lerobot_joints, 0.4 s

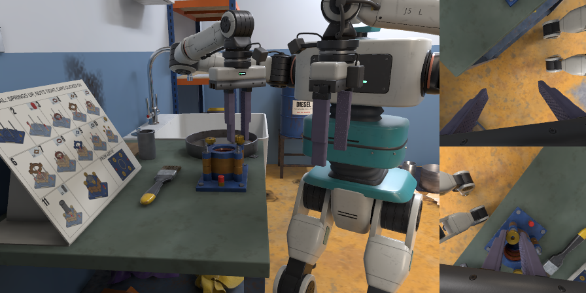R joints 101 46 -80 115 -75 104 11, 386 -183 130, 0 -1 -100, 87 -49 0, 27. L joints 106 22 -86 92 106 -99 -18, 443 66 144, 0 0 -100, -100 1 0, 106. Torso joints 301. Base. Camera 1064 267 331, -77 -58 -27, -59 80 -2
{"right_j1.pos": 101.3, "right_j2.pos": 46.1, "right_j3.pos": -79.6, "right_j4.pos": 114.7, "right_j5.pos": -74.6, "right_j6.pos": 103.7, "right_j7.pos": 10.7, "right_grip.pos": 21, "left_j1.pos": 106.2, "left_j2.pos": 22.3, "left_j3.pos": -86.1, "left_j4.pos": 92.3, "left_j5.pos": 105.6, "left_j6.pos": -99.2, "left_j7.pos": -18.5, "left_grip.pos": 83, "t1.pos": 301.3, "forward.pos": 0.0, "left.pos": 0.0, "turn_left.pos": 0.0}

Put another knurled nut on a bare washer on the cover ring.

{"right_j1.pos": 100.9, "right_j2.pos": 46.4, "right_j3.pos": -79.5, "right_j4.pos": 115.0, "right_j5.pos": -74.9, "right_j6.pos": 103.2, "right_j7.pos": 10.6, "right_grip.pos": 0, "left_j1.pos": 106.2, "left_j2.pos": 22.3, "left_j3.pos": -86.1, "left_j4.pos": 92.3, "left_j5.pos": 105.6, "left_j6.pos": -99.2, "left_j7.pos": -18.5, "left_grip.pos": 83, "t1.pos": 301.2, "forward.pos": 0.0, "left.pos": 0.0, "turn_left.pos": 0.0}
